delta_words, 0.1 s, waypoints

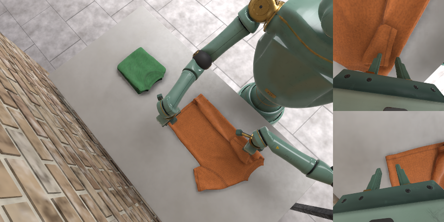R -54 1094 290, -1 100 0, 77 1 64, 40. L 332 1137 165, -2 100 -2, 64 3 77, 38. Base. Camera 1979, -6 95 30, 100 6 0

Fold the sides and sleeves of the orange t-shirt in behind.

R right 0 L left 1 down 1 near 1 tipaway 1 tipright 1 B500500500
